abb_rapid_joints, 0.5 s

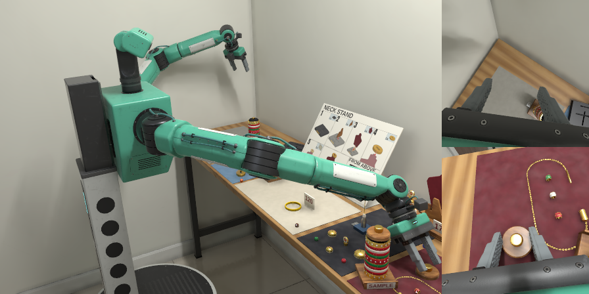R joints 93 67 -121 53 -117 61 90, 578 -874 33, 2 -67 -74, -100 -4 1, 44. L joints 117 51 -100 76 -94 88 46, 724 443 352, 39 16 -91, 39 -92 0, 75. Torso joints 562. Base. Camera -236 -1471 732, 36 86 -36, 91 -42 -7
T_ROB_R: MoveAbsJ [93.2,66.7,-121.3,53.0,-117.2,61.1,90.3], vmax, fine, tool0;
T_ROB_R: g_MoveTo 44.1;
T_ROB_L: MoveAbsJ [117.5,50.8,-99.9,76.0,-94.2,88.0,46.2], vmax, fine, tool0;
T_ROB_L: g_MoveTo 75.4;
Set_torso [561.9];
Set_base [0.0,0.0,0.0];

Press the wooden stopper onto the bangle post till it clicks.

T_ROB_R: MoveAbsJ [93.4,66.1,-123.3,52.5,-116.0,59.9,90.8], vmax, fine, tool0;
T_ROB_L: MoveAbsJ [117.4,50.8,-100.0,76.1,-94.3,87.9,46.2], vmax, fine, tool0;
Set_torso [562.7];
Set_base [0.0,0.1,0.0];
